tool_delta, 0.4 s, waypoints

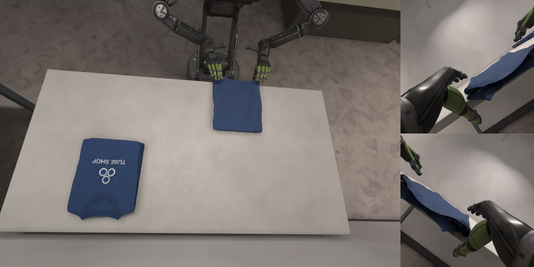R 191 921 644, 19 61 -77, 14 -79 -60, 96, tips 15 -12 123, 21 106 124, 4 107 126, -13 107 122, -27 101 104. L 423 916 646, -14 62 -77, 13 79 60, 96, tips 15 13 123, 21 -102 125, 5 -107 125, -13 -106 121, -27 -101 104. Base. Camera 1740, 9 95 31, 100 -10 0

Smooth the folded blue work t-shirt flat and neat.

R496505529495500500500t500500500i500499501m500500500r500500500l499503498 L495494528505500500500t501499500i500497499m500499500r500500500l499496498 B500500500
